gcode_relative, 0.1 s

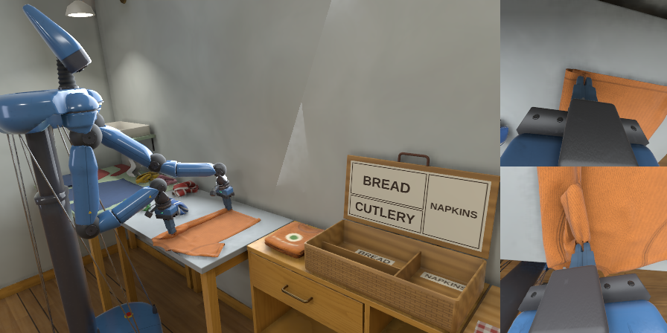R 353 -146 848, 14 2 -99, 66 -74 8, 3. L 683 41 828, 16 7 -99, 41 -91 0, 3. Base. Camera 213 -1698 1547, 32 91 -27, 93 -35 -7

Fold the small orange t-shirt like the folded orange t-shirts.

T1 G91 G1 X0.7 Y-0.6 Z-0.4 A0.9 B0.2 C0.0 S1.9
T2 G91 G1 X0.4 Y-0.4 Z-0.2 A0.1 B-0.2 C0.0 S0.0
